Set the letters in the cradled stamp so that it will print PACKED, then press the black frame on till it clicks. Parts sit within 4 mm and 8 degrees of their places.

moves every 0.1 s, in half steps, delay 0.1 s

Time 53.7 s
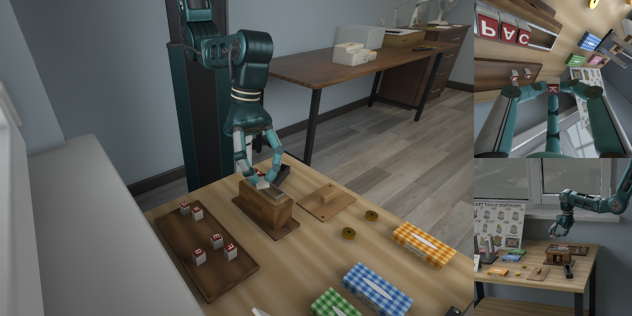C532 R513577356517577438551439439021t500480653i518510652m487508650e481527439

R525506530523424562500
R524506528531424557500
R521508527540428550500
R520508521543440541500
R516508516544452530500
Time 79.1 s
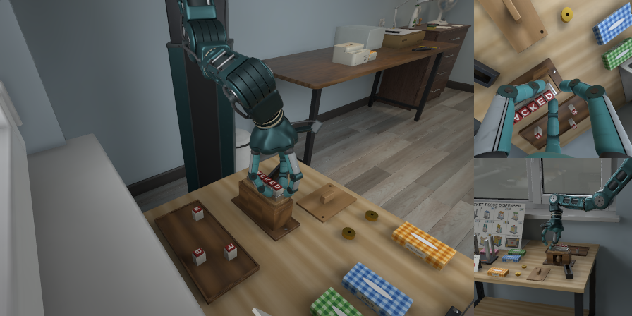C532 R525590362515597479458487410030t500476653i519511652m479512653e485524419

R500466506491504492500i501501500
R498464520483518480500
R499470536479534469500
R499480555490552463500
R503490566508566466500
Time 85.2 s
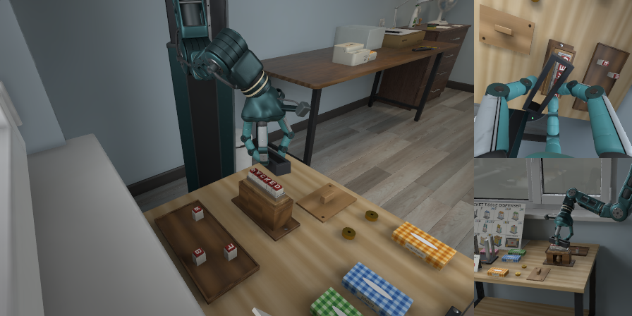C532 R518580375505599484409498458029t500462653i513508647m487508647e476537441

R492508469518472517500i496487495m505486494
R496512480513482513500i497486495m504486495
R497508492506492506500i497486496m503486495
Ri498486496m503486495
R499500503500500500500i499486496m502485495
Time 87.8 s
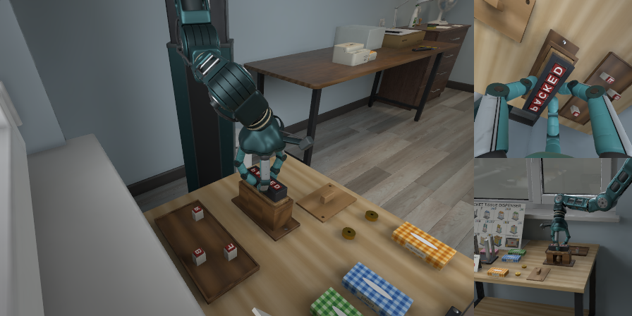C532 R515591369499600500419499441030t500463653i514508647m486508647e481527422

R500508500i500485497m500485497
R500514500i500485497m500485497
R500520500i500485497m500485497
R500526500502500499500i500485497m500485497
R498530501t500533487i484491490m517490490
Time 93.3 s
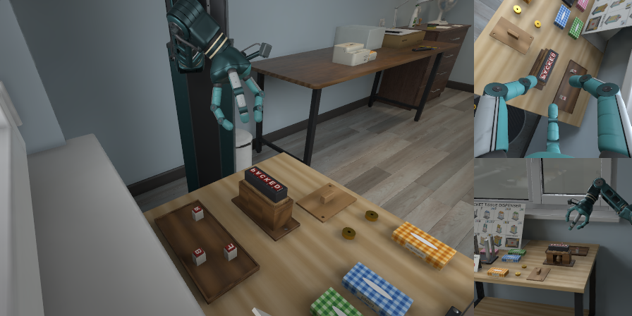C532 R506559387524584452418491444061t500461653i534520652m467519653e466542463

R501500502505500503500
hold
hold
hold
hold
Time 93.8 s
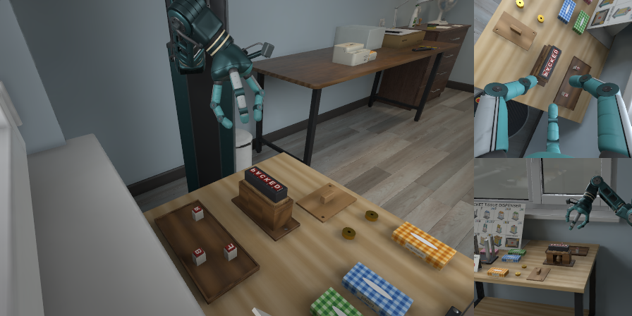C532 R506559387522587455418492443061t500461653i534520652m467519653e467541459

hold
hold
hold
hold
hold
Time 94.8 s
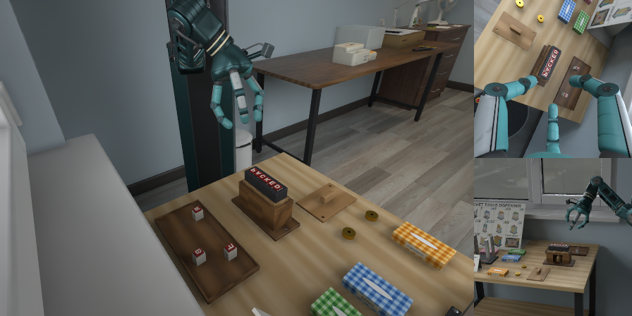C532 R506560387522587455418492443061t500461653i534520652m467519653e467541459

done
